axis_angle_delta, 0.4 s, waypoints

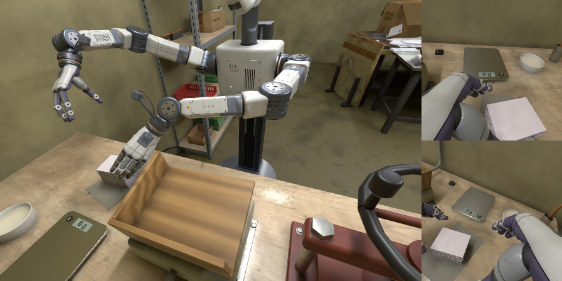R 663 -369 246, -2 34 -94, 100 6 0, 96, tips 15 -12 123, 21 106 124, 4 106 125, -13 107 122, -28 104 102. L 708 -204 114, 13 -68 -72, -98 -19 1, 96, tips 15 12 123, 21 -102 125, 3 -106 125, -13 -107 122, -28 -105 102. Base. Camera 983 277 519, -69 -39 -61, -43 90 -8

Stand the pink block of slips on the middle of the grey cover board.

right position: 0.0 0.0 -0.1; rotation: -0.12 -0.35 -0.93 0.6; thumb: 0.0 0.0 0.0; index: 0.0 0.0 0.0; middle: 0.0 0.0 0.0; ring: 0.0 0.0 0.0; little: 0.0 0.1 0.0
left position: -0.4 2.1 4.2; rotation: 0.55 0.48 -0.68 0.2; thumb: 0.0 0.1 0.0; index: 0.0 -0.5 -0.1; middle: 0.0 -0.1 0.0; ring: 0.0 0.0 0.0; little: 0.0 0.1 0.1
base: 0.0 0.0 0.0
